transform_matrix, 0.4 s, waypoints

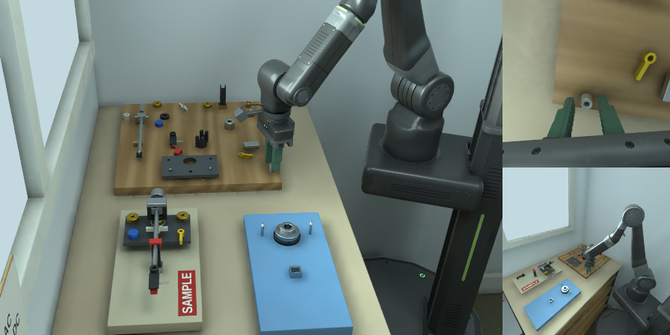R 390 238 51, 0 0 -100, 58 -81 0, 30. Base. Camera 162 1512 888, 18 -81 -55, -97 -24 4
matrix: 0.813 0.583 -0.002 0.390 0.583 -0.813 0.000 0.238 -0.002 -0.001 -1.000 0.051; gripper: 0.030
base: 0.000 0.000 0.000

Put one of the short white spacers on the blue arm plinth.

matrix: 0.813 0.583 -0.002 0.390 0.583 -0.813 0.000 0.238 -0.001 -0.001 -1.000 0.041
